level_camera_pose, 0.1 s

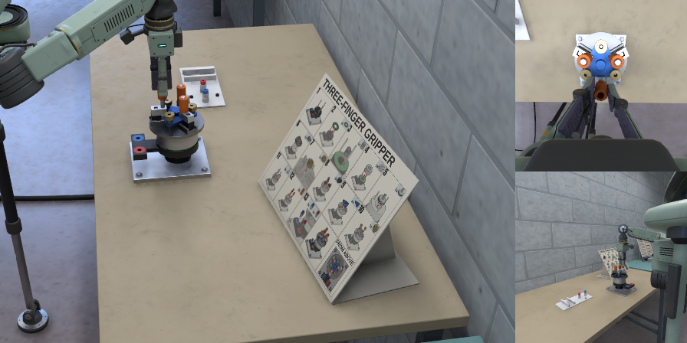R -190 931 1633, 0 100 0, 19 0 -98, 20. Base. Camera 1139, 1 58 81, 100 -3 0
R452733658500600500519500402020 B500500500

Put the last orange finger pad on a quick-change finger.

R452737658500600500519500402019
